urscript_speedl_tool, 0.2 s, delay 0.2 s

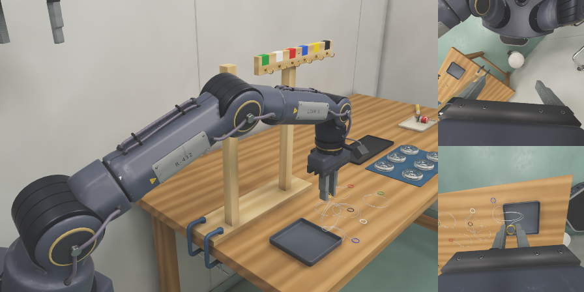R 255 514 876, 4 100 3, -76 5 -65, 20. L -366 97 789, 0 100 0, -98 0 22, 110. Camera 671, -1 39 92, 100 4 0

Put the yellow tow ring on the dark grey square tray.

speedl(in_tool([-0.077, 0.054, 0.068, -0.06, 0.00, 0.00]), a=5) # right
rq_move(214) # right
speedl(in_tool([0.000, 0.000, 0.000, 0.00, 0.00, 0.00]), a=5) # left
rq_move(0) # left
